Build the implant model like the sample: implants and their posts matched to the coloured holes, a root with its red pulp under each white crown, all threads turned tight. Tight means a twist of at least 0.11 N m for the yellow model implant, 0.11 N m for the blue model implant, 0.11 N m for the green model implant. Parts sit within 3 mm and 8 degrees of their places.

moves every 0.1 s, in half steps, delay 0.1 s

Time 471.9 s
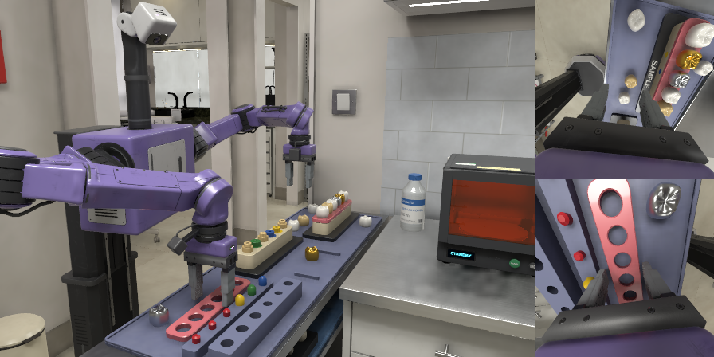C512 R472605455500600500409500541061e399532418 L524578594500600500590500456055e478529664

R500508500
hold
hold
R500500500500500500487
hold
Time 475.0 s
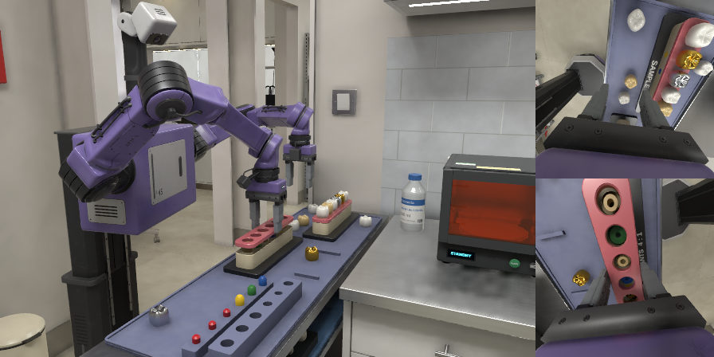C512 R499591524500600500410500544054e452501463 L524578594500600500590500456055e478528664

hold
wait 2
R498500500496500493500
R496500501494500484500
R495502503492500482500
R495504503493500486500
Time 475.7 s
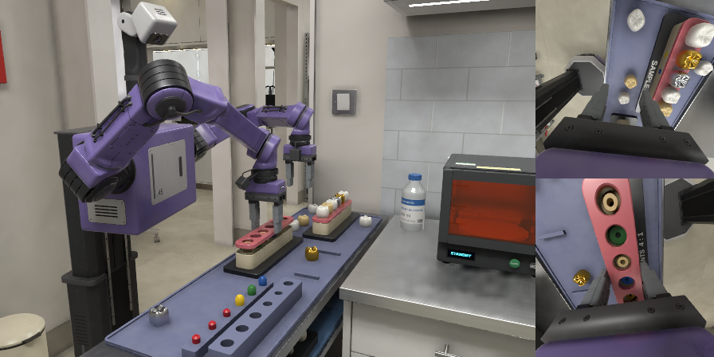C512 R498591525506600497411506544054e451498465 L524578594500600500590500456055e478528664

R498504501496500491500
R502504499497500495500
R505502497
R505502497
R502504499501500504500
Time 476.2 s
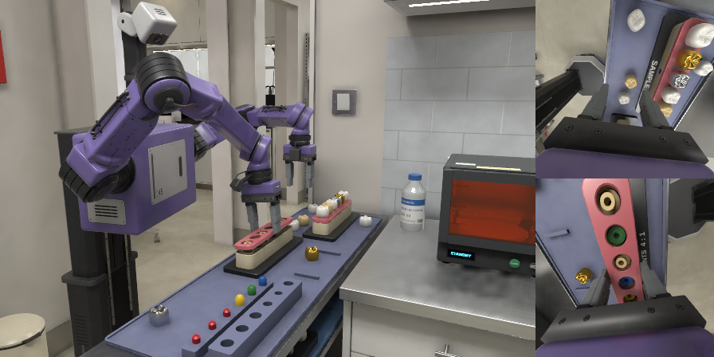C512 R498592525511599495411512544054e451497467 L524578594500600500590500456055e478528664

R500506500504500507500
R500510500505500512500e515524483
R498510500507500514500e515526483
R498510500507500514500
R498508501506500510500
